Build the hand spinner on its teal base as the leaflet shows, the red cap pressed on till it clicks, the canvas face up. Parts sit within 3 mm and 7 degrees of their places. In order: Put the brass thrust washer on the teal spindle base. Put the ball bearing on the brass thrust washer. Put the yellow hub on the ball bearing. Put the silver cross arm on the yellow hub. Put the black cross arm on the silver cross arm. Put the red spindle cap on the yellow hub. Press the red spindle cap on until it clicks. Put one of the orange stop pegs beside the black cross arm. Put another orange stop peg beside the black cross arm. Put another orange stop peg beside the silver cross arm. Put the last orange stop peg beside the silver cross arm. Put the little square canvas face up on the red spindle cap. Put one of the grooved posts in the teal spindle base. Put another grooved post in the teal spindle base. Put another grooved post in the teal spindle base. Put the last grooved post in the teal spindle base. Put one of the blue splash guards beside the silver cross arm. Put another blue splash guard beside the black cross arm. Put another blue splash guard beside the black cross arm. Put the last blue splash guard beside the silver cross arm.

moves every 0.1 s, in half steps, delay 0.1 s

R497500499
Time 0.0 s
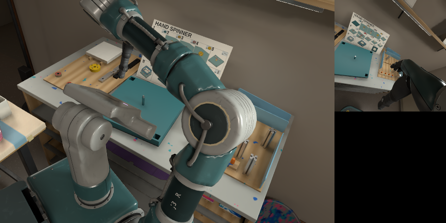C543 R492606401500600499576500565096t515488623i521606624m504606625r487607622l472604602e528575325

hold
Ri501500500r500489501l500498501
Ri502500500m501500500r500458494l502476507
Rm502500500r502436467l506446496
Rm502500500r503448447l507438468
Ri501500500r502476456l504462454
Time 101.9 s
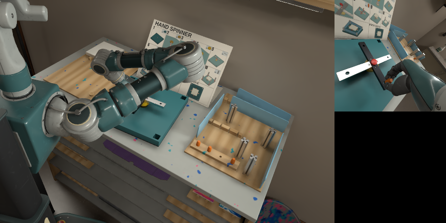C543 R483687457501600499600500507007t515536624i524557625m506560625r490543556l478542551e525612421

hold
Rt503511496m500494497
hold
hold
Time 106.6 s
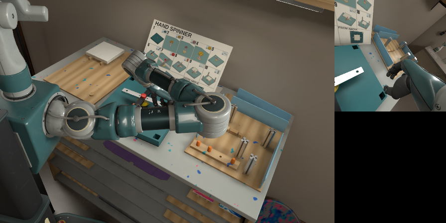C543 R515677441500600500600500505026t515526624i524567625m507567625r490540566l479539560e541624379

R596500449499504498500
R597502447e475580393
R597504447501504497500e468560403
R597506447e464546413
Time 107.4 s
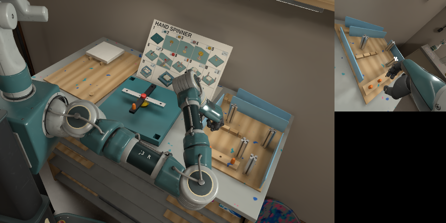C543 R556679420499600500600501500026t515526624i524567625m507567625r490540566l479539560e531652341

R594522450e475520467
R593526453499504498500e481516476
R580534458
R566542467
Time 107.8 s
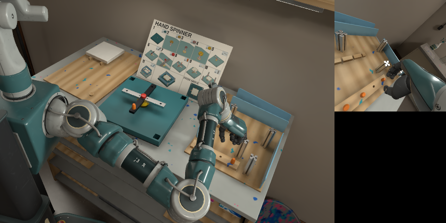C543 R576684409499600499600501497026t515526624i524567625m507567625r490540566l479539560e526656333

R538554481
R514560496
R501550502502502499500
R499534503
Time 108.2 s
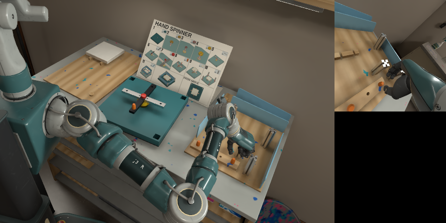C543 R583696406500600499600500497026t515526624i524567625m507567625r490540566l479539560e524657330

R498518501
Re498508501
hold
hold
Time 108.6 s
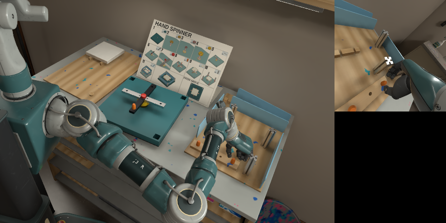C543 R583699406499600500600501496026t515526624i524567625m507567625r490540566l479539560e524657330

R498486501
R498470501
R496452502499496498500
R496440502499488498500
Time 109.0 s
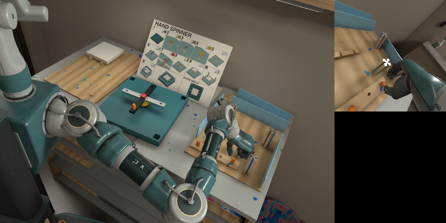C543 R583695406500600500600500496026t515526624i524567625m507567625r490540566l479539560e524657330

R498444501498472501500e496504495
R497456499498456501500
R499468498497444499500
R497476499497438497500
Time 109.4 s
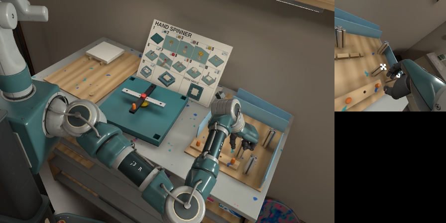C543 R583685406500600499598500520026t515526624i524567625m507567625r490540566l479539560e523657329

R498482501497436497500e487508486
R498486501497434497500e490512491
R498488501497434499500e493508494
R497490499499434498500e497504499
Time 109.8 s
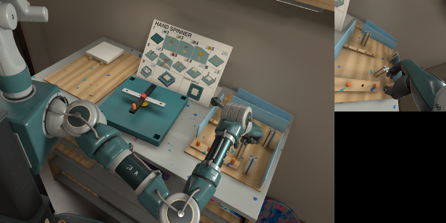C543 R583682406503600496578500563026t515526624i524567625m507567625r490540566l479539560e520658326

R497492499498434496500e502504504
R497494499498434496500e507504510
R498496501498434496500
R498498501498434496500
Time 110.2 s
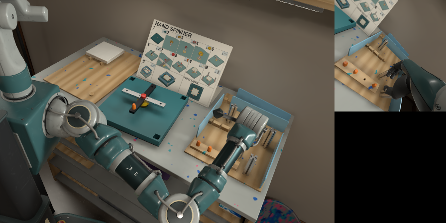C543 R583680406506600497540500592026t515526624i524567625m507567625r490540566l479539560e520659326

R496500502498432496500
R496502500500432496500e524494529
R497504499500434496500
R497506499500434496500
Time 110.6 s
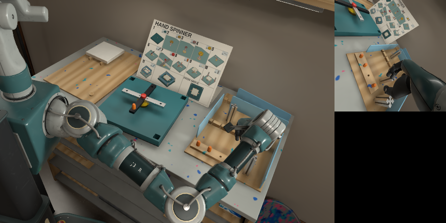C543 R583680406509600501493500600026t515526624i524567625m507567625r490540566l479539560e524657330

R498508501500434496500
R498510501501434497500
R497514499501434497500e528480544
R497518499501434497500
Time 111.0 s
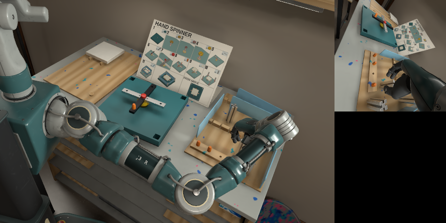C543 R583682406510599506447500585026t515526624i524567625m507567625r490540566l479539560e529654337

R499524498501440497500
R499532498501448497500
R497548499501466497500
R497558499501482497500
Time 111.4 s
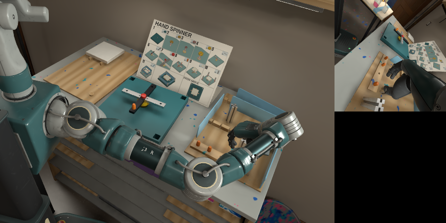C543 R583689406508599511418500557026t515526624i524567625m507567625r490540566l479539560e534649345

R497552499
R497534499500498500500
R497516499
hold
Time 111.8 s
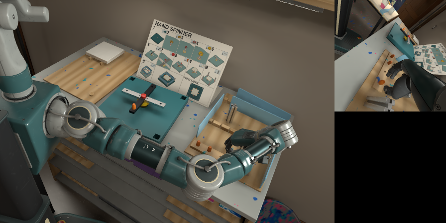C543 R583698406507599511415500553026t515526624i524567625m507567625r490540566l479539560e535649346

hold
R496498500
R496500500
R496506500
R494516501
R494526501
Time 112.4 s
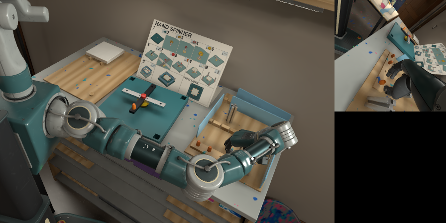C543 R583699406507599512415500553026t515526624i524567625m507567625r490540566l479539560e535649346

R494532501500498500500
R496530500e502506510
R497520499
R497510499
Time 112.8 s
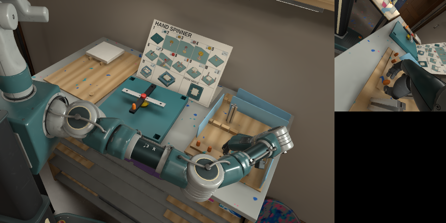C543 R582705406507599511415500552026t515526624i524567625m507567625r490540566l479539560e535650347

hold
hold
hold
Rt500505500i500495500m500496500
hold
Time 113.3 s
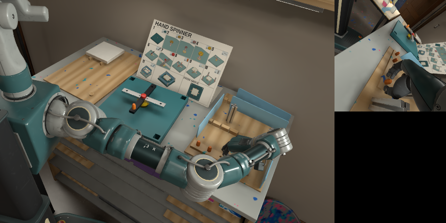C543 R583707406507599511415500552026t515527624i523567625m507567625r490540566l479539560e535650347

Rt500505500i500495500m500496501
Rt500505500i500495500m500496500
Rt500505500i500495500m500495500
Rt500505500i500494500m500495500
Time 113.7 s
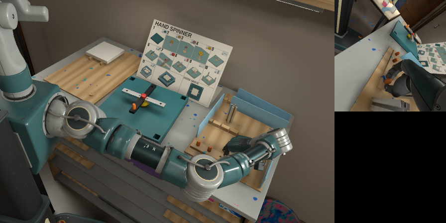C543 R583707406507599511415500552014t515533625i524561626m507562625r490540566l479539560e535650347

Rt500499500m500495500
Ri500499499m500495500
Rm500494500
Rt500505499i500497499m500499500
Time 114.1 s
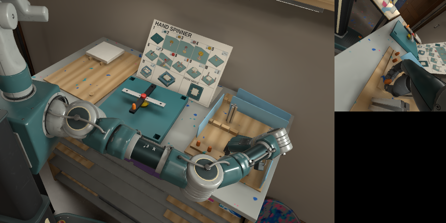C543 R582707406507599511415500552011t515531625i524558626m507556626r490540566l479539560e535650347

Rt501510498i499495500m499500499r500500499l500500499
Rt501513497i499494499m499499498r500500497l500500497
R497492499t501511497m499497498l501500497
R497480499i499494498m500496498r500500497
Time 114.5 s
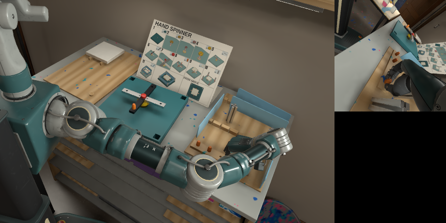C543 R583707406507599511415500552008t514534625i524558626m506556625r490540564l479539558e535650347

R488464507t501509497r500500497l501501498
R476450519500502500500r500500497l500500498
R459446540m500497499r500500497l500500498
R441450561500504500500r500500497l500500498
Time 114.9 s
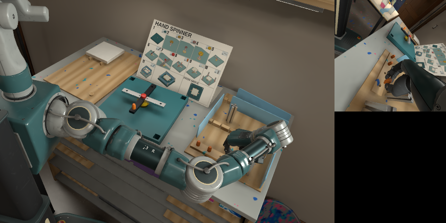C543 R580699409507599511415500553008t514534624i524558626m506556625r490540561l479540555e534650346

R430456574500504500500
R427462578500504500500i498493497m500497498r500501498l500501498
R426468580500504500500t501510497i498492497m500496498l500501498e507498516
R424472581503504501500t502511497r499501498
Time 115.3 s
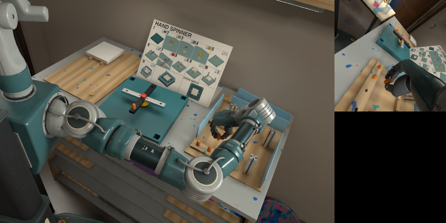C543 R566690424508599510417501555007t514534624i524557626m506555625r491540558l479540553e534649345

R425472583503504501500t502512496
R424476581501504502500r499501499l500501499
R422478582500504500500
R422480582502504499500i498492497r500502499
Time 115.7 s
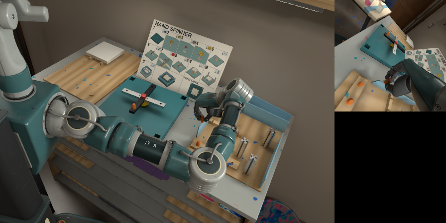C543 R550685441508599510418501558007t515534624i524557626m506555625r490541557l478542551e536646350

R422482582503504501500
R424484581503504501500
R422486582502504499500
R422488582500504500500
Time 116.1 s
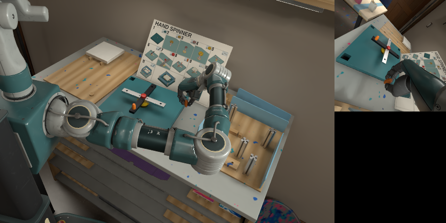C543 R535682459509599510420501560007t515534624i524557626m506555625r490543556l478542551e540639360

R422490582501504502500
R422492582503504501500e502454574
R423494584502506499500
R423498584502506499500
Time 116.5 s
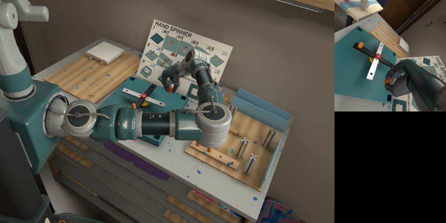C543 R519681476509599510422501562007t515534624i524557626m506555625r490543556l478542551e541630376

R425510579502504499500
R433518571502504499500
R451524552
R473528529e491494534
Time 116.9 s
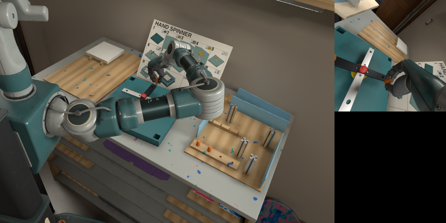C543 R505683491509599509424501565007t515534624i524557626m506555625r490543556l478542551e539622394

R491522508
R497510499t501508498i499493498m500498499
R497502497502500499500
R497498499
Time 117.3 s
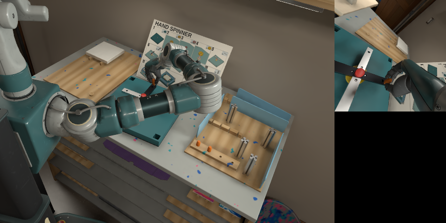C543 R502687495509599510424501565008t514534624i524557626m506556625r490543556l478542551e538621399

hold
R497500499501500502500
R497502499501500506500
R497504499500500509500
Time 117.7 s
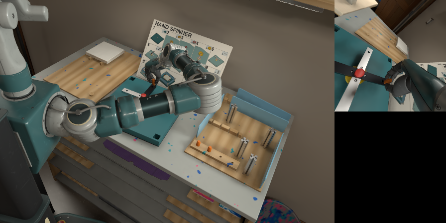C543 R502687495508599510424500565008t514534624i524557626m506556625r490543556l478542551e538622399

R496506500499500513500
R494508501501500513500
R496508500500502511500
R496506500501502506500
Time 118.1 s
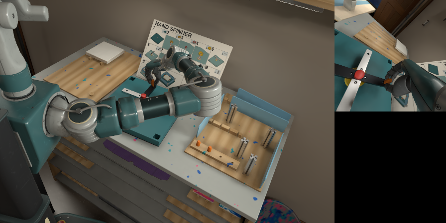C543 R501689495500599510425493565008t514534624i524557626m506556625r490543556l478542551e538624399

R497508499500500504500
R497510499
R497510497500500500500
R497508499
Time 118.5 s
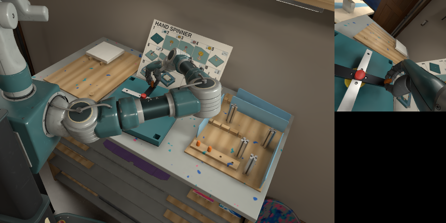C543 R501691495497599510425491566008t514534624i524557626m506556625r490543556l478542551e538626399

R497508497
R497506499
hold
hold
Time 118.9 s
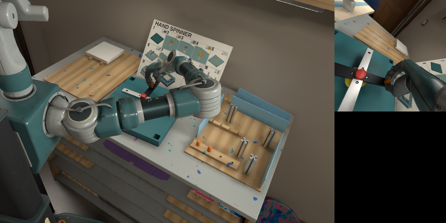C543 R501693495497599510425491566008t514534624i524557626m506556625r490543556l478542551e538627399

hold
Rt501504499i499496499m500499500
Rt501500500i500499500m500499500
R497496497t500499500i500501500m500501500
Rt500498500i500502500m500502500
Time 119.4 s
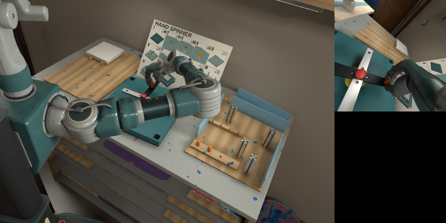C543 R501693495497599510425491566009t515532625i525558626m506556625r490543556l478542551e538627399

Rt500498500i500503500m500503500
R499500498t500497500i500503500m500504500
Rt500494500i499508500m500509500r500500503l501498502
Rt500496500i499507499r500499504l500499503
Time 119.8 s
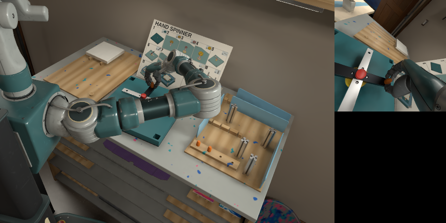C543 R501693495497599510425491566015t514530625i525561626m506559625r490543556l478542551e538627399

Rr500498507l501498506
Rl500499504
Rr500500503
Rr500500502l500500502
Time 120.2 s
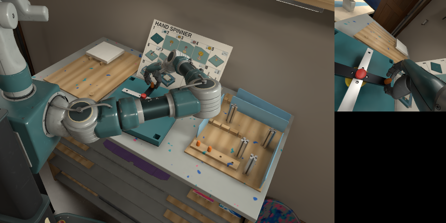C543 R501693495497599510425491566026t514526625i524567625m507566625r490541563l478540557e538627399

Rr500500502
R497496499
R497490499r500500502l500500501
R497478499r500499501
R498464495
R501450488l501500501e502484484
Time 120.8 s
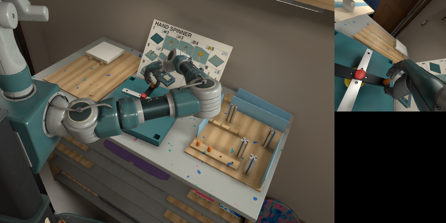C543 R501691495497599510425491566026t514526625i524567625m507566625r490541566l478539559e538626399

R516450471e506488464
R535458445497502499500
R551472423496504500500
R560484413496504500500
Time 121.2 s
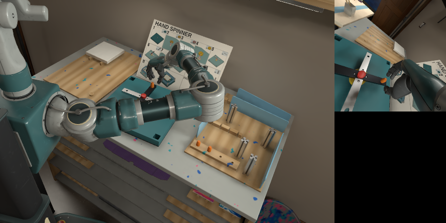C543 R505681490498599510425492566026t514526625i524567625m507567625r490540566l479539560e540624391

R562494412495502498500
R562500412495502498500
R560506413495502498500
R561510410496504500500
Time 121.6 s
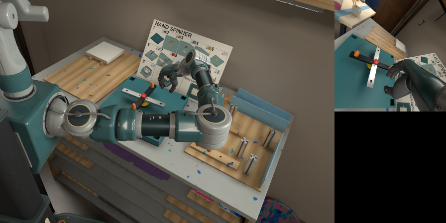C543 R518679472498600507427494568026t514526625i524567625m507566625r490540566l479539560e541632372

R562512412496504500500
R562516412495502498500e483544431
R560518413495502498500e481548443
R560522413495504498500e479544446
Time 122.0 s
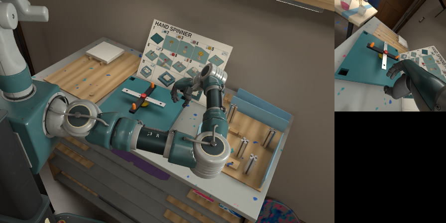C543 R532682453499600505429496570026t514526625i524567625m507566625r490540566l479539560e539641356

R561528414496504500500
R559534415495502498500
R553542422495502498500
R545548434496502500500
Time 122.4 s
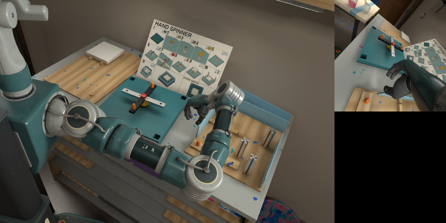C543 R545688435500600502430498572026t514526625i524567625m507566625r490540566l479539560e534650345

R532548453496502500500
R514540477
R504526494
R498510501
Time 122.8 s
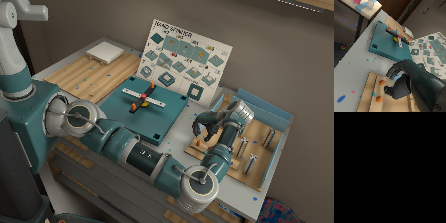C543 R552697425499600500431500573026t514526625i524567625m507566625r490540566l479539560e531652340

hold
hold
hold
R495506498e497512499
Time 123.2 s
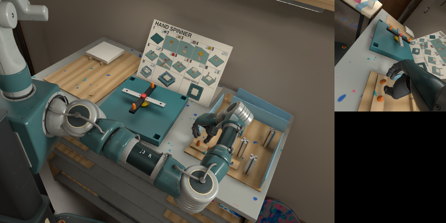C543 R552699425500600499431500573026t514526625i524567625m507566625r490540566l479539560e531652340

R493516499e497512497
R493528499
R495534498
R496530500502500499500
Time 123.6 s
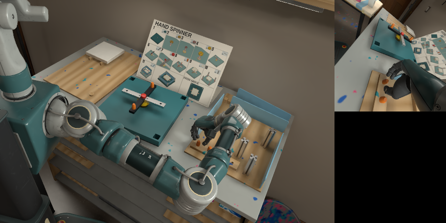C543 R551703425500600499431500573026t514526625i524567625m507566625r490540566l479539560e531654340

R497520499
R497510499
hold
hold
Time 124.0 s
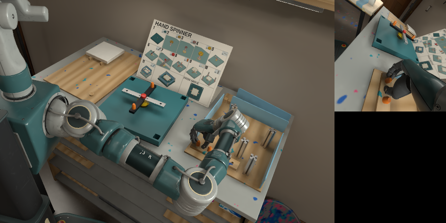C543 R551707425500600500431500573026t514526625i524567625m507566625r490540566l479539560e530654339

hold
Rt501506500i500496500m500495500
hold
Rt500506500i500496500m500495500
Rt500505500i500495500m500495500
Rt500505500m500495500
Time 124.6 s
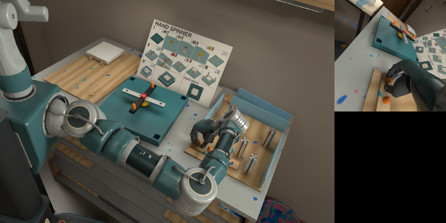C543 R551707425500600500431500573016t515532625i524564625m507562625r490540566l479539560e530654339

Rt500505500i500495500m500495500
Rt500501500i500499500m500499500
Rt500505498i499498499m500498498l500500499
Rt501510496i499496498m499496497r500500497l500500497
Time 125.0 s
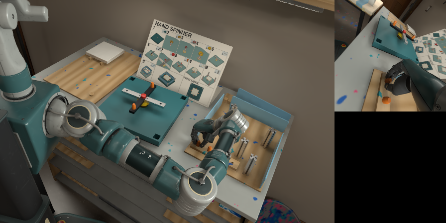C543 R551707425500600500431500573010t515534625i524560626m507558626r490540566l479539560e530654339

Rt501512495i499495498m499495497
R497492499t501511496r500500497
R497480499t501509497i499493498m500496499r500500497l501501498
R491466504500502500500t501505499i499495499m500498500l501501498
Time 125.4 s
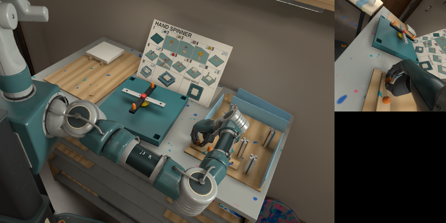C543 R551707425500600500431500573007t515537623i524561625m506557624r490540563l479540557e530654339

R480452513500508500500r500500497l501501498
R460444528500516500500r500500497l500500498
R439446546500526500500l500500498e500500500
R425454557500532500500e502500505
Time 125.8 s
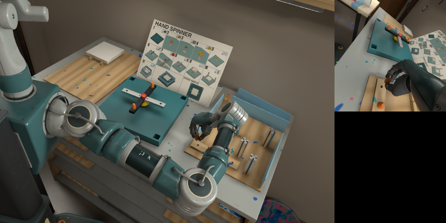C543 R549699427500600500434500575008t515536624i524560626m506557625r490540560l479541555e530653338

R420460561500534500500r500501498l500501498e506494508
R417464560500534500500e511484515
R417468560500536500500t501508498i499495498e516480526
R416472563501536502500t501507498r500502499e521474537
